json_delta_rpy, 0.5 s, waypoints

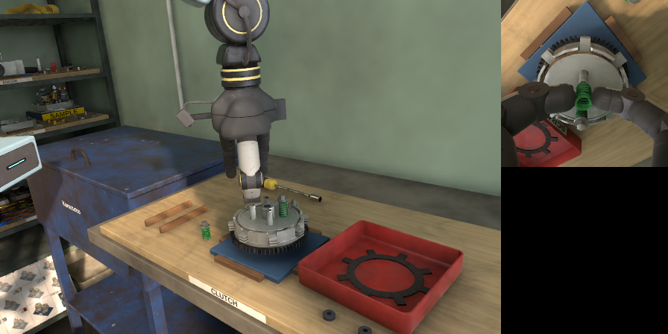R 673 -2 124, 0 0 -100, -12 99 0, 13, tips 0 -20 157, 30 111 168, 0 16 160, -30 111 167. Camera 723 -590 371, -7 94 -32, 100 5 -7

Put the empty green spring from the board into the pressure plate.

{"arm": {"position": {"x": 1.4, "y": -0.1, "z": -7.6}, "rotation": {"roll": 0.0, "pitch": 0.1, "yaw": -0.2}, "grip": 0.00, "thumb": {"thumb_x": 0.0, "thumb_y": 1.8, "thumb_z": -0.7}, "index": {"index_x": 0.0, "index_y": 0.7, "index_z": -0.7}, "middle": {"middle_x": 0.0, "middle_y": -2.9, "middle_z": -1.4}, "ring": {"ring_x": 0.0, "ring_y": 0.5, "ring_z": -0.7}}}
